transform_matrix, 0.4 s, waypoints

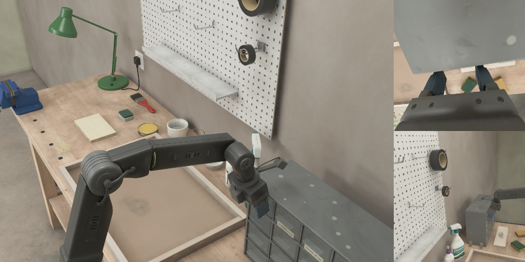R 473 -18 264, 30 5 -95, 15 -99 0, 62. Camera -19 -739 1046, 35 77 -54, 91 -42 0
matrix: 0.940 0.155 0.305 0.473 0.147 -0.988 0.050 -0.018 0.309 -0.002 -0.951 0.264; gripper: 0.062

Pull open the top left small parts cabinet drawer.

matrix: 0.939 0.155 0.306 0.476 0.147 -0.988 0.049 -0.017 0.310 -0.001 -0.951 0.263; gripper: 0.045
